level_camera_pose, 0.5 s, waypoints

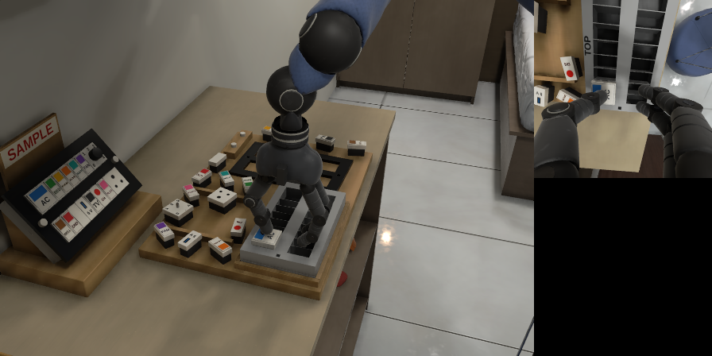R 30 600 776, -2 100 0, 95 2 -30, 50, tips 0 -38 178, 15 34 178, -15 34 178. Base. Camera 697, -1 54 84, 100 1 0
R507650444498600500595502470050t500500500i500500500m500500500 B500500500

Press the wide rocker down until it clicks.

R507651444500600500595500470050t500500499m500501500
